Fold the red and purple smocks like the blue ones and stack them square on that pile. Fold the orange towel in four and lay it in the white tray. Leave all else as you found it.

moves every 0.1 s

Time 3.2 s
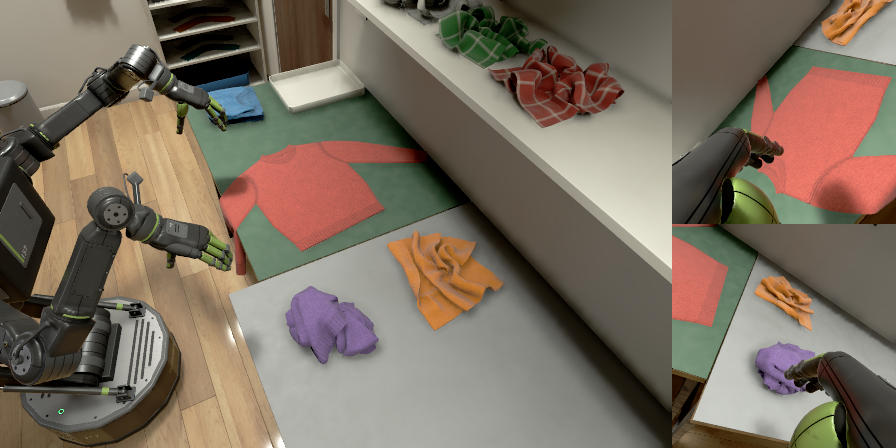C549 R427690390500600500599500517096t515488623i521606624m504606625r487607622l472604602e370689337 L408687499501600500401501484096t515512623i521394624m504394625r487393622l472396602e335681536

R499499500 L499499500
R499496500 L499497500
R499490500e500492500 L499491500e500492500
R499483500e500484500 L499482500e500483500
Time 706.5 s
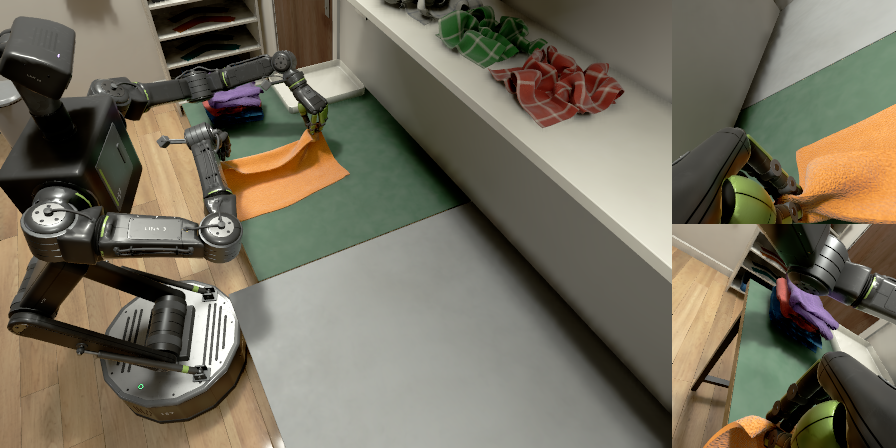C549 R410719503499599514491486599002t516530624i523546624m504548626r488547622l472549610e437688401 L483720540510599491426514566000t515466625i524452625m505450625r488453622l472451610e390697563

R508495478 L506495483501498501500
R508497478498500500500 L505497483501498501500
R509501478498501500500 L505500484501498501500
R509504478498501500500 L505504485501498501500
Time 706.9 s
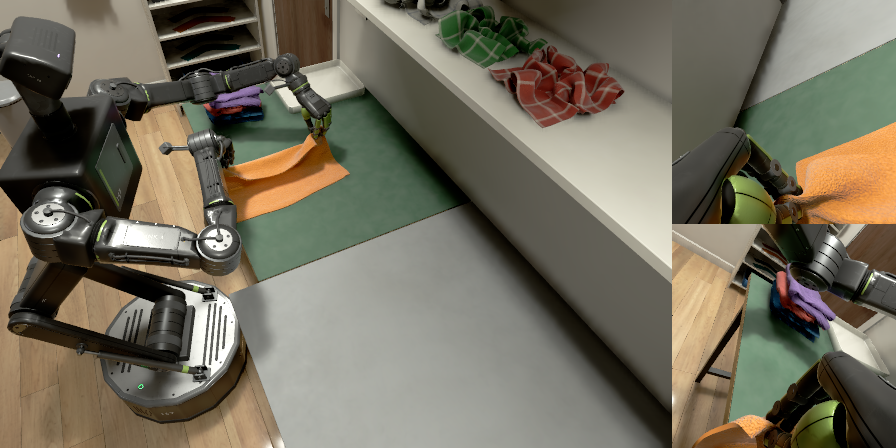C549 R414718493499599512492488599002t516530625i523546624m504548626r488547622l472549610e438687392 L486719533509599493423512563000t515466625i524452625m505450625r488453622l472451610e394697560

R508506478498502500500 L504507484501498501500e505501496
R508508479498502500500e497509481 L504509485501497501500
R507510480498502500500e496511483 L503509487501497501500
R506511482498501499500 L503510487501497501500
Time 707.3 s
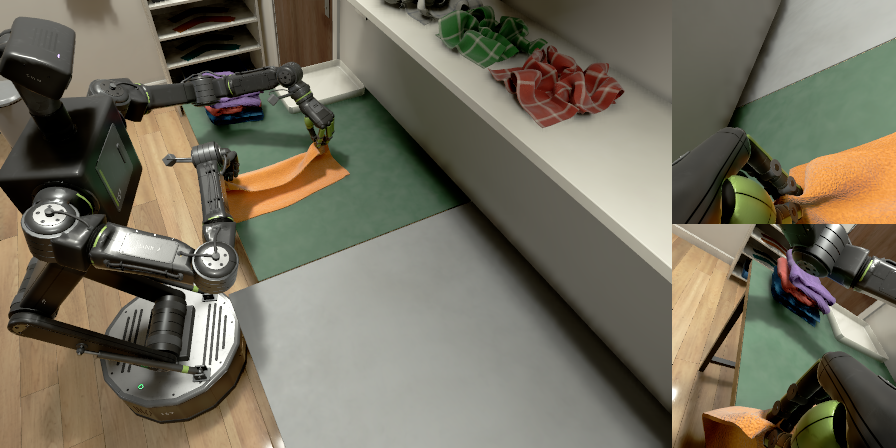C549 R418722484499600509495491599002t516530625i523546624m504547626r488547622l472549610e436690383 L488723527507600494421509560000t515466625i524452625m505450625r488453622l472451610e396698558

R506513483498502499500 L503512488501497501500
R506515484498502500500 L502514490502497501500
R505515487498501500500 L501515492502497501500
R503514490498501500500 L500513493501497501500
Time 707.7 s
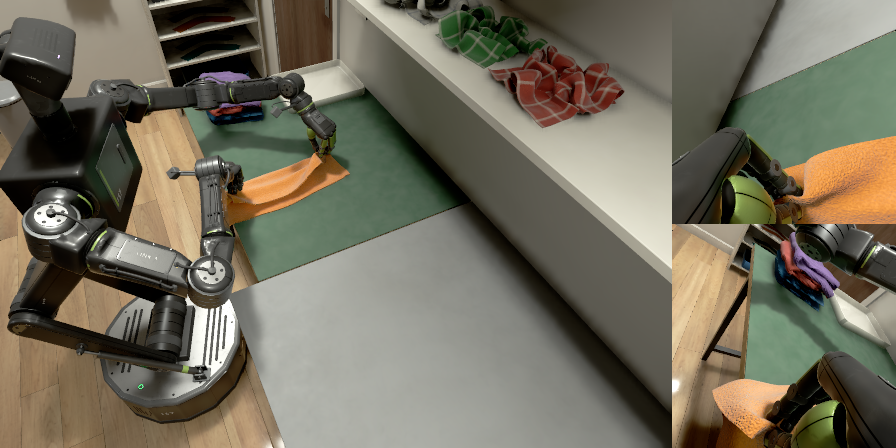C549 R421729478500600506497494600002t516530625i523546624m504547626r488547622l472549610e435693377 L489730523505600497418506557000t515466625i524452625m505450625r488453622l472451610e397700556

R502511492 L500510495
R501507494 L500506496500498500500
R500504497500501500500 L499503498
hold
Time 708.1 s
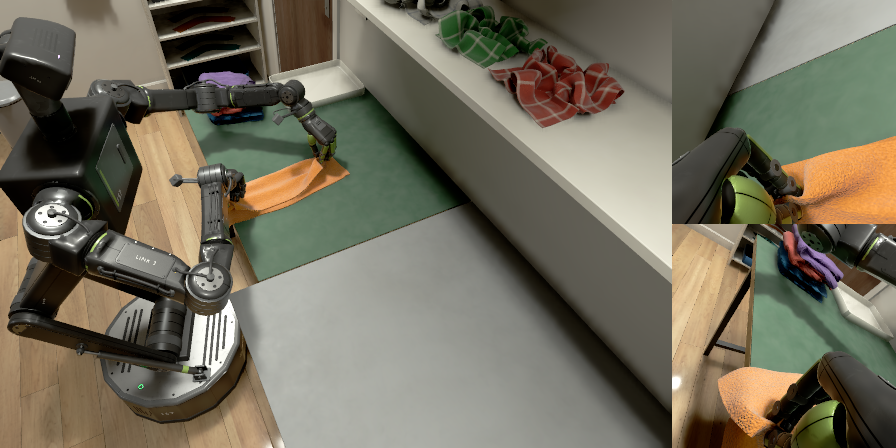C549 R422733476500600505498495600002t516530625i522546624m504547626r488547622l472549610e434694374 L490734522505600497416506554000t515466625i524452625m505450625r488453622l472451610e397702555

R499499499
hold
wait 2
R499502498 L500501498501500500500
R500505498 L500504498
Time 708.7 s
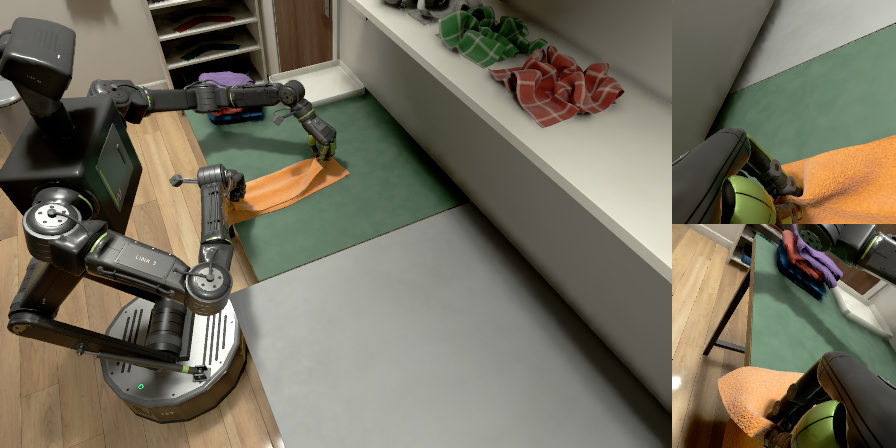C549 R422733475500600505499495600002t516530625i522546624m504547626r488547622l472549610e434695374 L490734522505600497416506554000t515466625i524452625m505450625r488453622l472451610e397702555

R500509498499501499500 L500507497501500501500
R500511497499502499500 L500509497
R499511497499502500500 L500509497
R500509498 L500508498
